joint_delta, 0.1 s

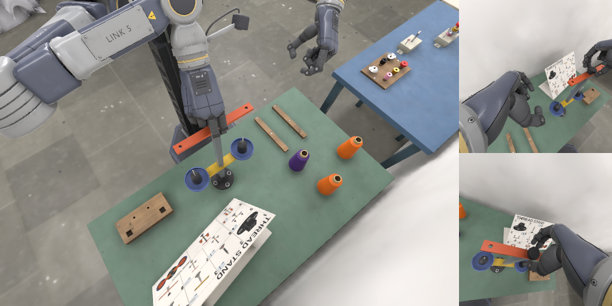R joints 42 103 -73 123 74 -104 98, 412 -145 450, -1 1 -100, 93 -36 -1, 36, tips 15 21 124, 24 73 125, 6 71 125, -9 40 59, -22 41 53. L joints 62 63 -59 119 85 -78 45, 415 108 463, -16 -60 -79, -96 26 0, 23, tips 17 -20 107, 17 -73 108, 6 -44 74, -10 -40 66, -21 -39 60. Torso joints 691. Base. Camera 657 -281 900, -33 23 -92, 61 79 -1

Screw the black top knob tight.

R612438543530499647195503t500498500i500500500m500502500r500500503l501498503 L500501501498501500499501t500500500i500500500m500500500r500500500l500500500 B500500500
